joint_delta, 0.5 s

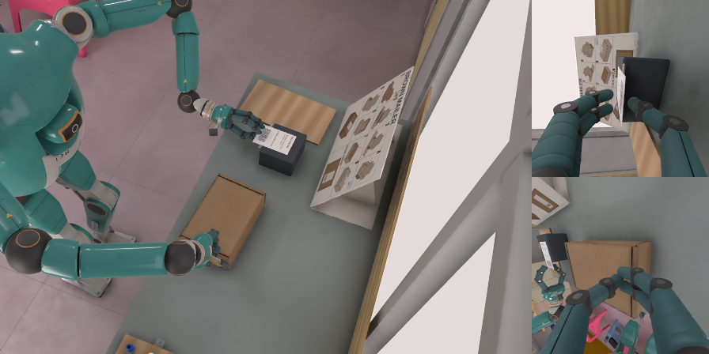R joints 102 53 -86 61 132 -63 112, 641 -128 114, 7 57 -82, -4 -82 -57, 0, tips 0 -4 145, 12 4 147, -12 6 146. L joints 73 74 -93 114 -36 -65 127, 603 287 79, 99 -4 -9, -9 0 -100, 19, tips 0 19 146, 12 -18 146, -12 -18 147. Torso joints 443. Base. Camera 903 -637 1358, -14 52 -84, 93 36 6

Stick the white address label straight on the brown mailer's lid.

Rt500502500i500497499m500500500 L500498501495500503501490t500494500i500504501m500505500
